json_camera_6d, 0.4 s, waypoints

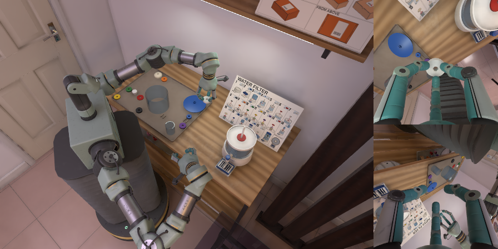R -18 144 1090, -27 -19 94, -25 -93 -26, 40, tips 0 -28 147, 24 14 147, -24 14 147. L 108 -144 1279, 2 59 81, 65 61 -46, 28, tips 0 19 146, 20 -11 147, -21 -12 147. Base. Camera 1268, -2 -59 -81
{"right": {"position": [-0.018, 0.144, 1.090], "rotation": [-0.931, 0.305, -0.203, -0.249, -0.933, -0.260], "gripper": 0.040, "thumb": [0.000, -0.028, 0.147], "index": [0.024, 0.014, 0.147], "middle": [-0.024, 0.014, 0.147]}, "left": {"position": [0.108, -0.144, 1.279], "rotation": [0.760, -0.534, 0.372, 0.650, 0.607, -0.457], "gripper": 0.028, "thumb": [0.000, 0.019, 0.146], "index": [0.020, -0.011, 0.147], "middle": [-0.021, -0.012, 0.147]}, "base": [0.000, 0.000, 0.000]}

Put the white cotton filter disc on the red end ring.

{"right": {"position": [-0.011, 0.150, 1.090], "rotation": [-0.930, 0.304, -0.206, -0.246, -0.933, -0.264], "gripper": 0.040, "thumb": [0.000, -0.029, 0.147], "index": [0.024, 0.014, 0.147], "middle": [-0.025, 0.014, 0.147]}, "left": {"position": [0.115, -0.138, 1.278], "rotation": [0.760, -0.532, 0.374, 0.650, 0.612, -0.451], "gripper": 0.013, "thumb": [0.000, 0.008, 0.141], "index": [0.004, -0.003, 0.139], "middle": [-0.006, -0.003, 0.140]}, "base": [0.044, -0.080, -0.006]}
